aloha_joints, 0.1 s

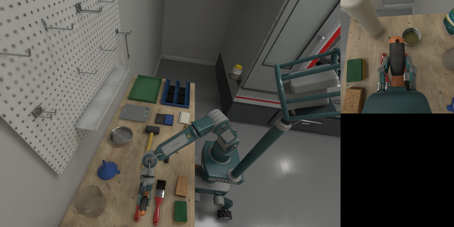R joints -32 31 84 -126 -50 -88, 495 448 1049, 1 73 -68, 100 -1 0, 32. Base. Camera 437 648 1857, -1 -70 -72, -99 -10 10
[-0.564, 0.535, 1.465, -2.205, -0.871, -1.532, 0.46, 0.000, 0.000, 0.000]

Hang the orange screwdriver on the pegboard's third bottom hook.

[-0.546, 0.501, 1.492, -2.205, -0.856, -1.524, 0.00, 0.000, 0.000, 0.000]
